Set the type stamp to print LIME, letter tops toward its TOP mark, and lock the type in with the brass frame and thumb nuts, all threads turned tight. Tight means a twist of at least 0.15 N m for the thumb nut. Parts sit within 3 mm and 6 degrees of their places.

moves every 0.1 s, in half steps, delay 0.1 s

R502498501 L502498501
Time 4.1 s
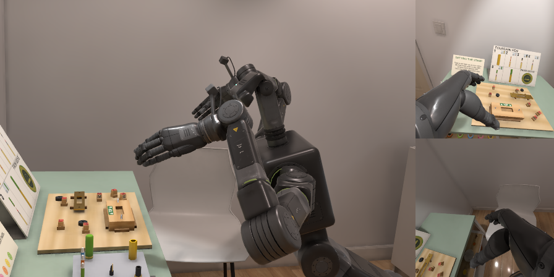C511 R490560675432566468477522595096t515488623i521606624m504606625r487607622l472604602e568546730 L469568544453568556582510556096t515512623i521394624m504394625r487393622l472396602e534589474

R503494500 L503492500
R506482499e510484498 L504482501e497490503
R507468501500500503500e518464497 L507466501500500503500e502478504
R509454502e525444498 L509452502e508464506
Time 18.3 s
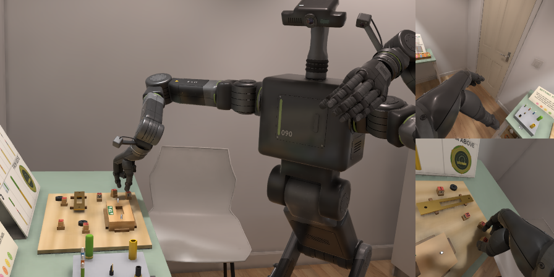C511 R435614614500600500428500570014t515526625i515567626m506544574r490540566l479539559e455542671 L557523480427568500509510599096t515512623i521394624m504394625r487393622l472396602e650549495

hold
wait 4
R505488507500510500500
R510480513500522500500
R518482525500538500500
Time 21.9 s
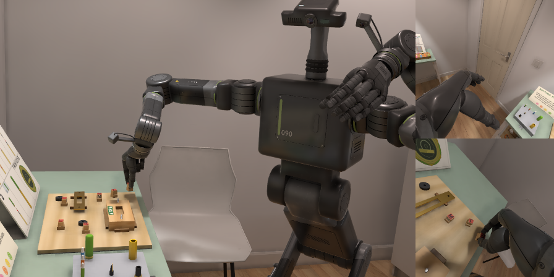C511 R439612619500600500450500586002t515533625i516557626m506544567r490540559l479539554e455542671 L557523480427568500509510599096t515512623i521394624m504394625r487393622l472396602e650549495

R500472425495440496500
R501488402494422495500t502511497m500500497l500501498
R499494388494408492500r499501499l500501499
R500498381495398491500e486496467
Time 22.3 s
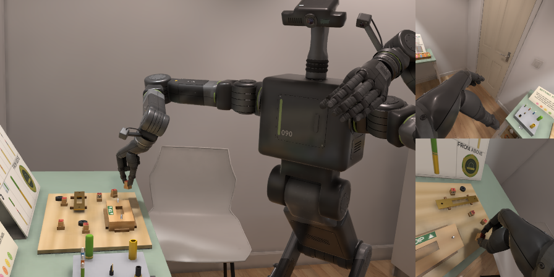C511 R439607604504600497418505557002t515533625i516557626m506544564r490541557l478541552e454541668 L557523480427568500509510599096t515512623i521394624m504394625r487393622l472396602e650549495

R500498381495398491500e487492463
R500498381496406492500m500501499r500502499l500501499
R501500389498418493500
R500506409499442494500
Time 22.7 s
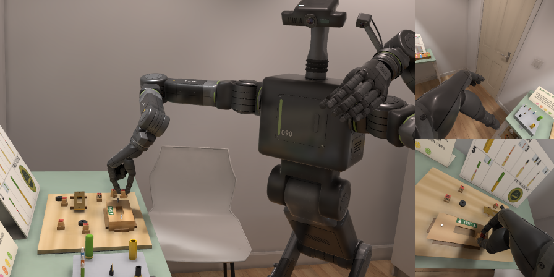C511 R440607581512599501401512496003t515533625i516557626m506545563r490543556l478542551e451541660 L557523480427568500509510599096t515512623i521394624m504394625r487393622l472396602e650549495

R501512436498464496500
R501522467498484499500
R502524488498494499500
R501518498
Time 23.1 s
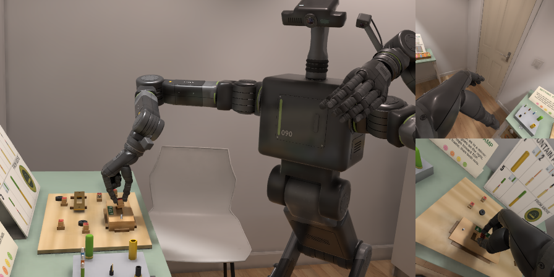C511 R440610570513599504404514474003t515533625i516557626m506545563r490543556l478542550e449541652 L557523480427568500509510599096t515512623i521394624m504394625r487393622l472396602e650549495

hold
R502500501
hold
hold
hold
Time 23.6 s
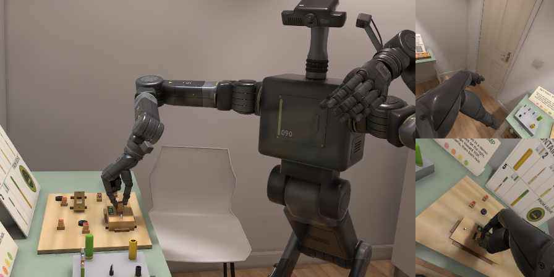C511 R440612570514599504405514474003t515533625i516557626m506545563r490543556l478542550e449542652 L557523480427568500509510599096t515512623i521394624m504394625r487393622l472396602e650549495

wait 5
R501502496500504503500
R501504493501506506500
R502508494502506504500
R500506497
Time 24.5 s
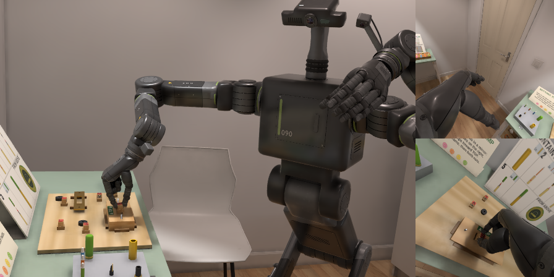C511 R440613569512599504404512476003t515533625i516557626m506545563r490543556l478542550e449543650 L557523480427568500509510599096t515512623i521394624m504394625r487393622l472396602e650549495

R500504500
R497502500499500502500
R502502501498500509500
R506502502496500515500
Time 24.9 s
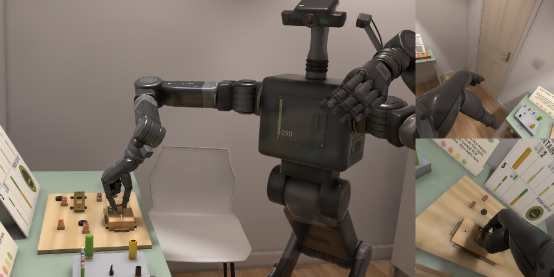C511 R440614569511599504403512477003t515533625i516557626m506545563r490543556l478542550e448543649 L557523480427568500509510599096t515512623i521394624m504394625r487393622l472396602e650549495

R509504502495500519500
R509506502495500519500
R507506501497500513500
R504506498
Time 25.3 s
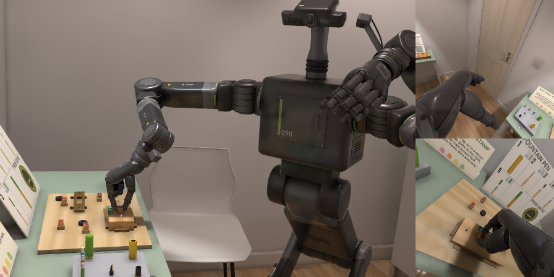C511 R441615569499600501403499477003t515533625i516557626m506545563r490543556l478542550e448544649 L557523480427568500509510599096t515512623i521394624m504394625r487393622l472396602e650549495

R501504498
R501502498
hold
hold
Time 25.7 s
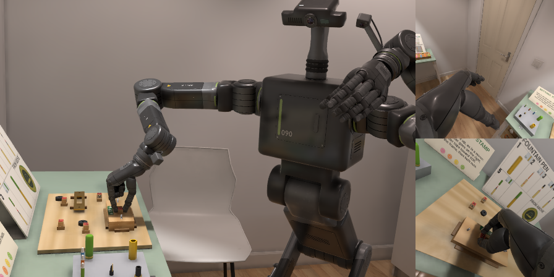C511 R441616569498600500403498477003t515533625i516557626m506545563r490543556l478542550e448545648 L557523480427568500509510599096t515512623i521394624m504394625r487393622l472396602e650549495

Rt501506499i501494499
Rt500499500i500499500
Ri500501500
Rt500498500
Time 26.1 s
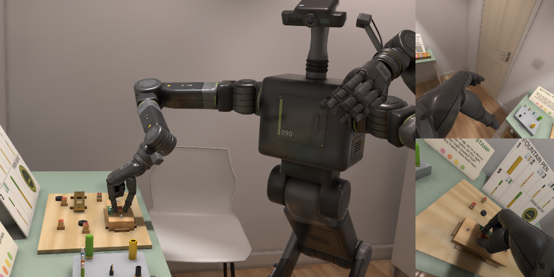C511 R441616569498600500403498477005t515532625i516558627m506545563r490543556l478542550e448545648 L557523480427568500509510599096t515512623i521394624m504394625r487393622l472396602e650549495

Ri500502500
Rt501497500i500503500
Rt500496500i499507499m500499504r500498504l501498503
Rt500498500i499505499l500499503
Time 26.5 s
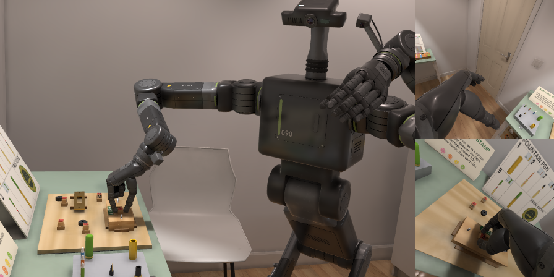C511 R441616569498600500403498477008t515529625i516560627m506545563r490543556l478542551e448545648 L557523480427568500509510599096t515512623i521394624m504394625r487393622l472396602e650549495

Rt500501499m500499508r500498507l501498506
Rm500500505r500500504l500499503
R502488501i500499500m500501504r500500504
R502470501m500500502l500500502
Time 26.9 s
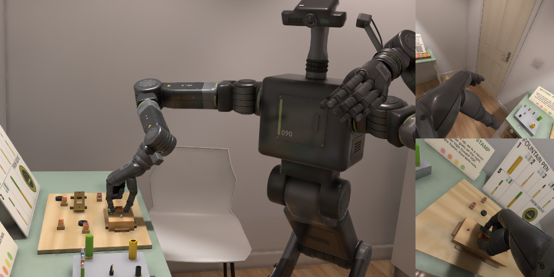C511 R441616569498600500403498477010t515529624i515565626m506544570r490541563l478540556e448545648 L557523480427568500509510599096t515512623i521394624m504394625r487393622l472396602e650549495

R495456509500508500500m500500502r500500502e501480506
R489456522500520500500m500500502r500500502
R476466545500540500500t500497500i500503499m500500502l501500502
R464480566498562499500r500499501
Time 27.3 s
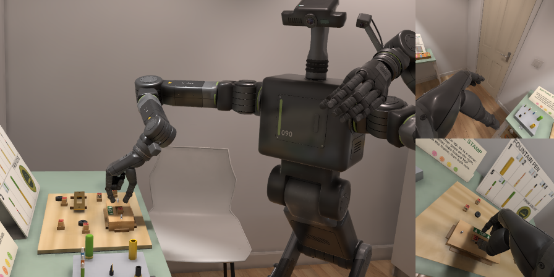C511 R440609571498600500401498485009t515529624i515564626m506544573r490541565l478540558e448542650 L557523480427568500509510599096t515512623i521394624m504394625r487393622l472396602e650549495

R452492583498584499500i500503500
R449498590501600498500
R450500591501606498500e500498500
R449498593501610498500
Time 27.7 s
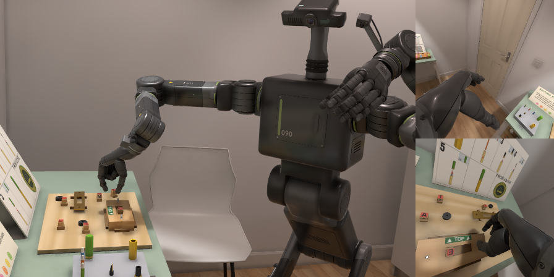C511 R430607587499600500409499541014t515527624i515567625m506544574r490540566l479539559e449542653 L557523480427568500509510599096t515512623i521394624m504394625r487393622l472396602e650549495

R449498593500606500500
R452500590500596500500
R457508581500578500500
R469520560500554500500
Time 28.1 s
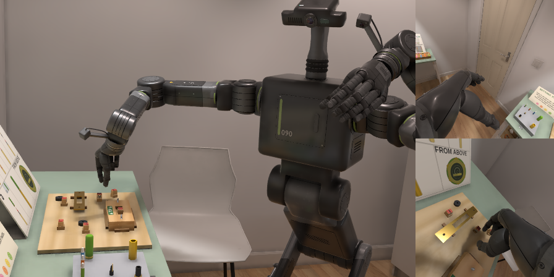C511 R420608604500600500455500589014t515527624i515567625m506544574r490540566l479539559e450542655 L557523480427568500509510599096t515512623i521394624m504394625r487393622l472396602e650549495

R481528536500532500500
R492532516
R497524503
R503514500
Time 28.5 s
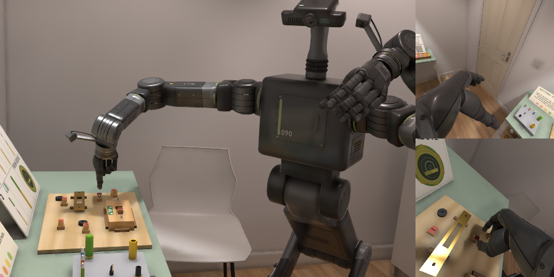C511 R417613611500600500473501596014t515527624i515567625m506544574r490540566l479539559e450544656 L557523480427568500509510599096t515512623i521394624m504394625r487393622l472396602e650549495

R501502498
hold
hold
R503512500
R503526500500498500500
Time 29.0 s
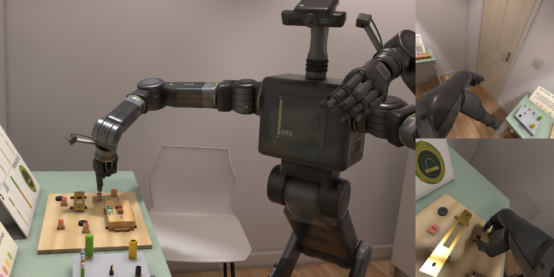C511 R417615610500600500473500596014t515527624i515567625m506544574r490540566l479539559e450545656 L557523480427568500509510599096t515512623i521394624m504394625r487393622l472396602e650549495

R502530501
R500522500
R502512501
R503508500t500502500i500497500
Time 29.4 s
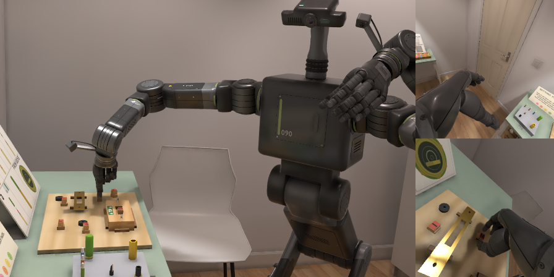C511 R417620610501600500472500596014t515527624i515567625m506544574r490540566l479539559e450546655 L557523480427568500509510599096t515512623i521394624m504394625r487393622l472396602e650549495

Rt500505500i500495500
Ri500495500
Rt500504500i500495500
Rt500503500i501495500
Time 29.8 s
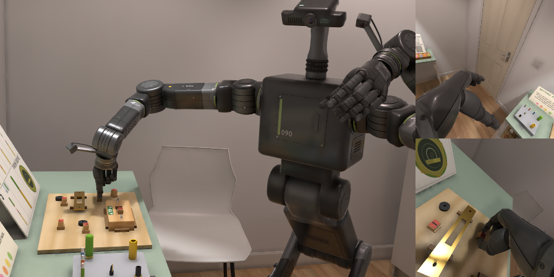C511 R417621610500600500472500596007t515531624i515562626m506544574r490540566l479539559e450546654 L557523480427568500509510599096t515512623i521394624m504394625r487393622l472396602e650549495

Rt500503500i501494500
Rt500503500i501494500
Rt500502499i500496498
Rt501507498i501493497m500500498r500500497l500500498
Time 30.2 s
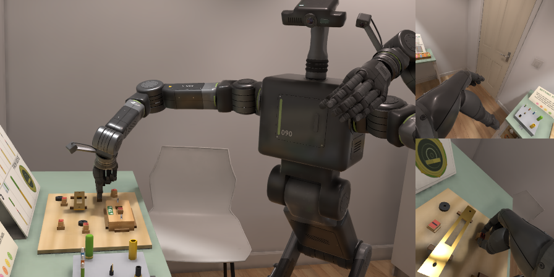C511 R417621610500600500472500596004t515532625i516558626m506544574r490540566l479539559e450546654 L557523480427568500509510599096t515512623i521394624m504394625r487393622l472396602e650549495

Rt501509497i501493497m500500497
R502496501i501492498m500500497r500500497l501500497
R502492501m500500497r500500497
R502484501i501492497m500500497r500500497l501500498
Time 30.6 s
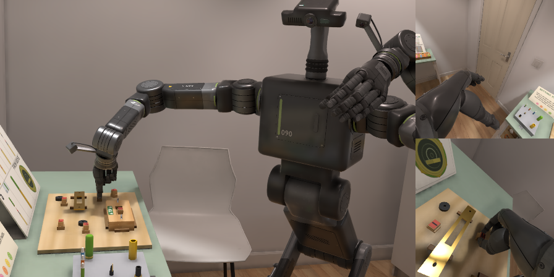C511 R417621610500600500472500596002t516533624i516558626m507544571r490540563l479540557e450546654 L557523480427568500509510599096t515512623i521394624m504394625r487393622l472396602e650549495

R500470500500498500500m500500497r500500497l500500498e499486502
R501456498500494500500
R508446491500480500500m500500497r500501497l500500498
R515446479497464500500
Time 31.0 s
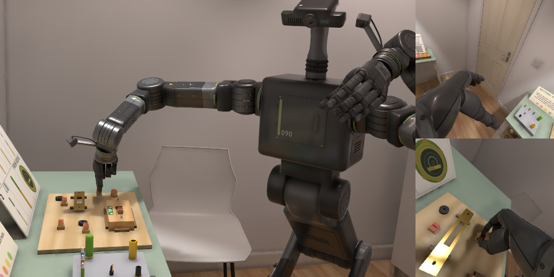C511 R417615610500600500470500595002t516533624i516558625m507544568r490540560l479540554e450544655 L557523480427568500509510599096t515512623i521394624m504394625r487393622l472396602e650549495

R527456458496442499500m500500497r500501498l500501498
R536472441494426495500
R543486429494410495500m500501497r499501499
R545494423494400492500
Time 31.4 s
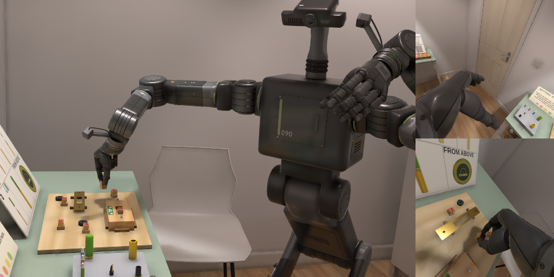C511 R422608602503600497435504576003t516533624i516558625m507544564r490541557l479541552e451542659 L557523480427568500509510599096t515512623i521394624m504394625r487393622l472396602e650549495

R548500420494396492500r500501499l500501499
R548500420495396491500e502492507
R548498420496402492500
R547498422498412493500r499501499
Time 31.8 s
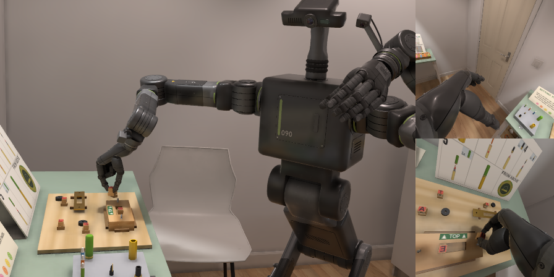C511 R432608586510599499402510516003t516533624i516558625m507545563r490542556l478542551e451542661 L557523480427568500509510599096t515512623i521394624m504394625r487393622l472396602e650549495

R539504434499434494500
R529512449498456496500
R517520473500478497500
R509526489
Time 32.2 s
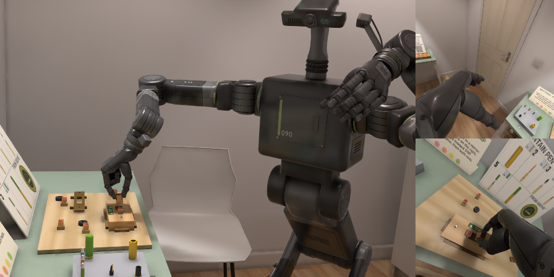C511 R439609575513599504404514476003t516533624i516558625m507545563r489543556l478542551e450542657 L557523480427568500509510599096t515512623i521394624m504394625r487393622l472396602e650549495

R501518498
hold
hold
R502498501
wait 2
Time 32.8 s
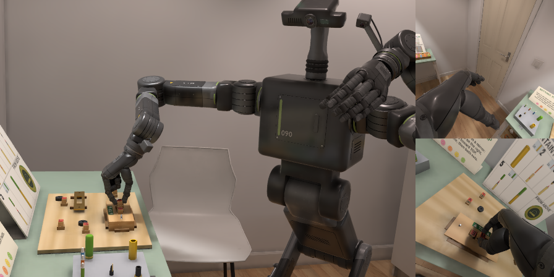C511 R439612574513599504404514474003t516533624i516558625m507545563r489543556l478542551e450543656 L557523480427568500509510599096t515512623i521394624m504394625r487393622l472396602e650549495

R503502497502502501500
R502504494503504503500
R502506494
R501506496
R498504499
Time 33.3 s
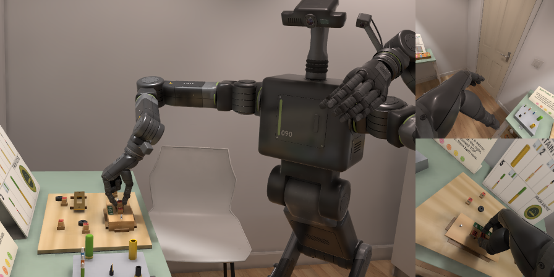C511 R439613573512599505404513476003t516533624i516558625m507545563r489543556l478542551e449543654 L557523480427568500509510599096t515512623i521394624m504394625r487393622l472396602e650549495

R497502500502500501500
R502500501499500507500
R506502502496500515500
R510504503495500519500
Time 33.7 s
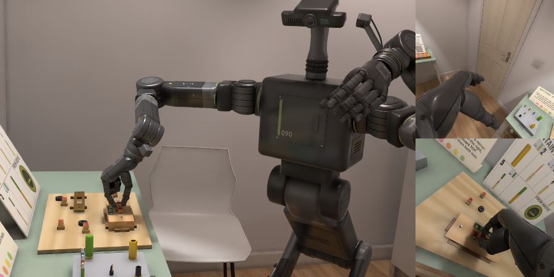C511 R439614573511599506404512476003t516533624i516558625m507545563r489543556l478542551e449543653 L557523480427568500509510599096t515512623i521394624m504394625r487393622l472396602e650549495

R509506502495500519500
R508506499497500513500
R505506497
R503506497
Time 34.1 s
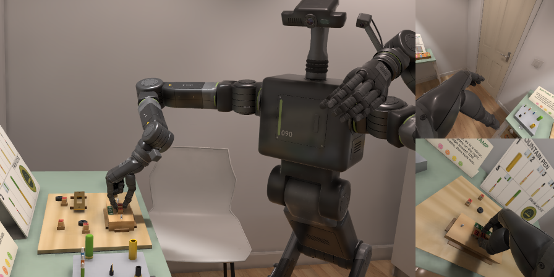C511 R440615573500600502403500476003t515533624i516558625m507545563r489543556l478542551e449545653 L557523480427568500509510599096t515512623i521394624m504394625r487393622l472396602e650549495

hold
hold
hold
Rt500505499i501494498
Rt500502500i500498500
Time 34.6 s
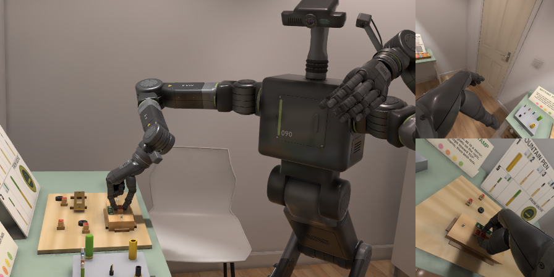C511 R440616573499600502403500476003t515534624i516558625m507545563r489543556l478542551e449545652 L557523480427568500509510599096t515512623i521394624m504394625r487393622l472396602e650549495

Rt500499500i500501500
Rt500499500i500501500
Rt500498500i500502500
hold
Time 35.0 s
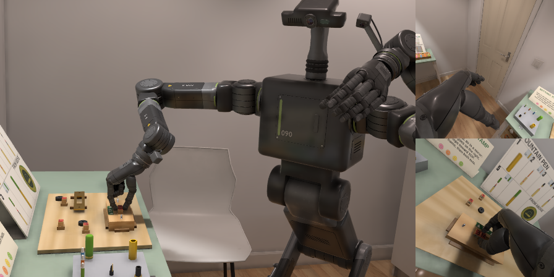C511 R440616573499600502403500476005t515532624i516560626m507545562r489543556l478542551e449545652 L557523480427568500509510599096t515512623i521394624m504394625r487393622l472396602e650549495

hold
Ri499502500m500500502r500498502l500499501
Rm500498507r500498506l500499503
Rm500499505r500500505
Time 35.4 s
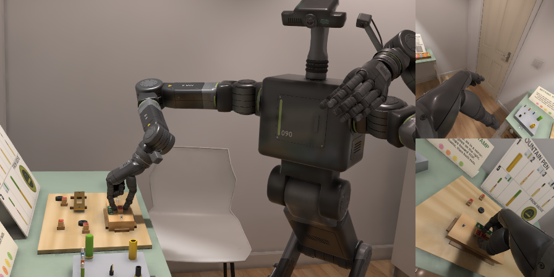C511 R440616573499600502403500476007t515531624i515562626m507545563r490542556l478541551e449545652 L557523480427568500509510599096t515512623i521394624m504394625r487393622l472396602e650549495

R502494501t500499500i500501499m499499506r500500503l501499506
R502478501m499501504r500500502
R497458503i500501500r500500502
R480452512m500500502r500500502
